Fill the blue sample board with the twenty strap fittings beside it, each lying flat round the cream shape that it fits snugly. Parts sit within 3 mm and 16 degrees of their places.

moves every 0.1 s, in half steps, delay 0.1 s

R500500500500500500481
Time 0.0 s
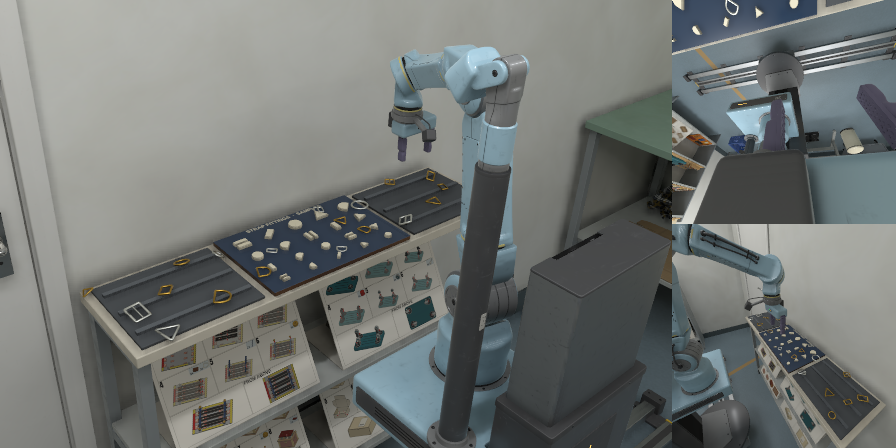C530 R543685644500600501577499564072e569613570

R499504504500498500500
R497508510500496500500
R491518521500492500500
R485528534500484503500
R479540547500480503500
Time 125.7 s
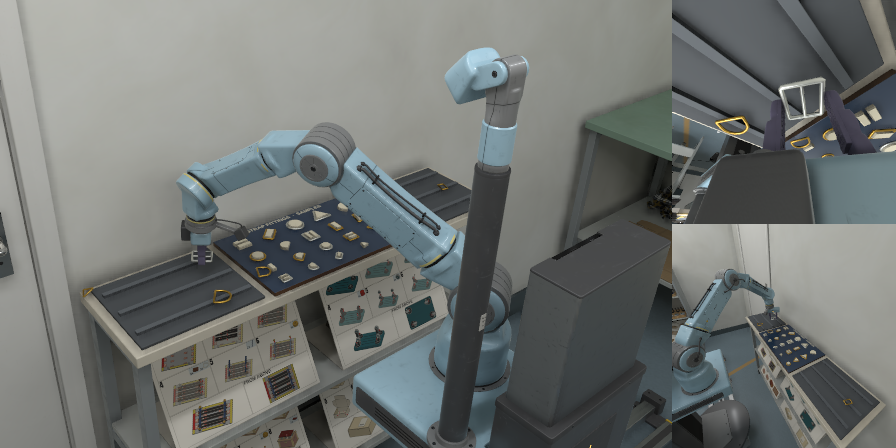C530 R430738613495600507491492599040e498652577

R549498563497464495500
R550500565497462495500
R551500568497462495500
R546506564498466496500
R544512562497468497500
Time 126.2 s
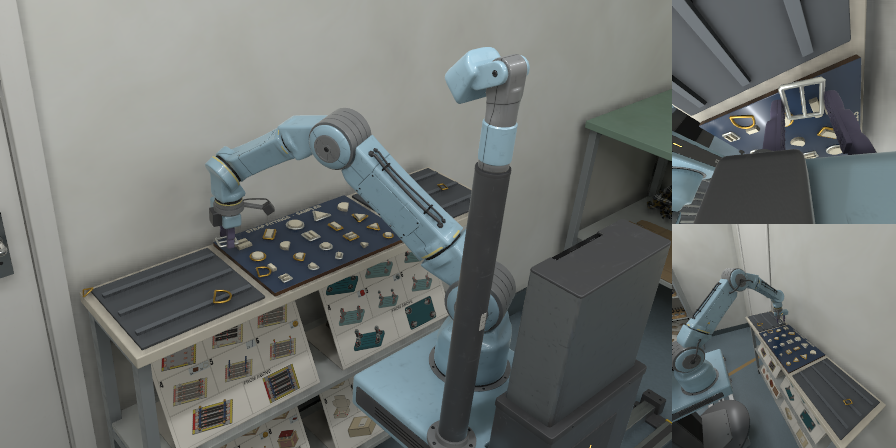C530 R445738632498600503454497588040e505650590

R537520549497472497500
R528522536498480499500
R515520520498488499500
R507514511
R500508503500498500500
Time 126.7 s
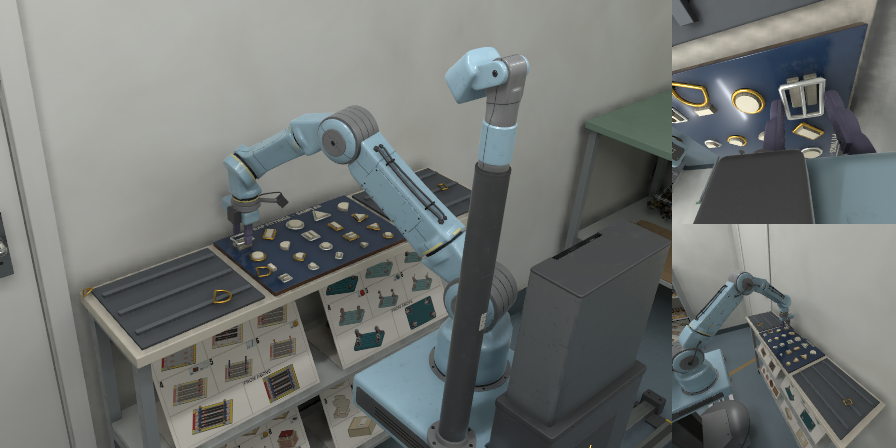C530 R452743643500600501437500578040e510652600

hold
hold
hold
R502504501
R500508503501500498500
R499510502
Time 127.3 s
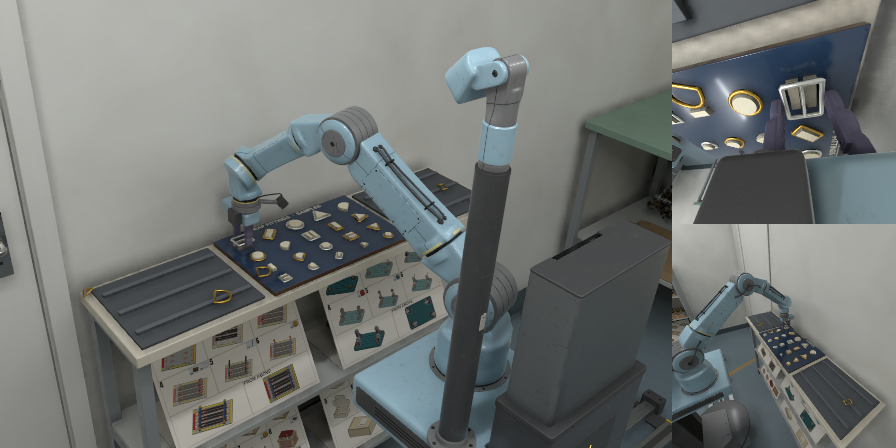C530 R453744643500600501437499577040e509653601

R498510499
R500510500
R500510500
R500506500
R500504500
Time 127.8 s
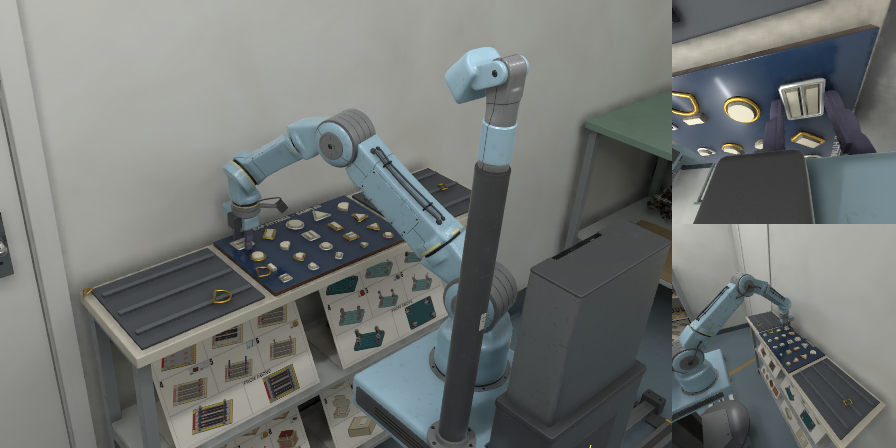C530 R452747643500600501437499577040e508654601

hold
hold
hold
R500500500500500500510
R500500500500500500506
hold
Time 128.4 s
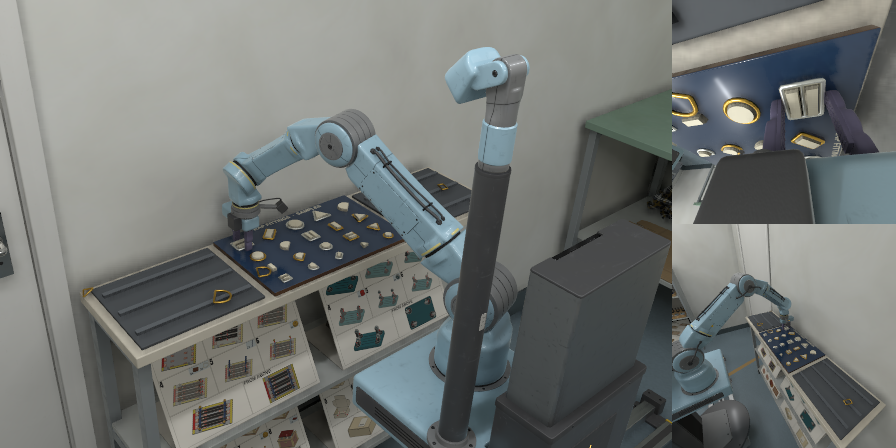C530 R452747643500600501437499577046e508654601

hold
R500496500
R501488498
R504476495
R506466492500498500500
